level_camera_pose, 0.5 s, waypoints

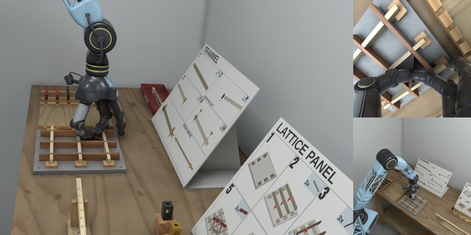R -172 547 1160, -2 100 -3, 52 4 85, 0, tips 0 -15 158, 30 96 176, 0 9 161, -30 95 177. Camera 569, 4 38 93, 99 -11 0
R457637540498600497552504585000t500500500i500500500m500500500r500500500

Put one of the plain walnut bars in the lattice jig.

R457637540498600497552504585002t500499500m500501500
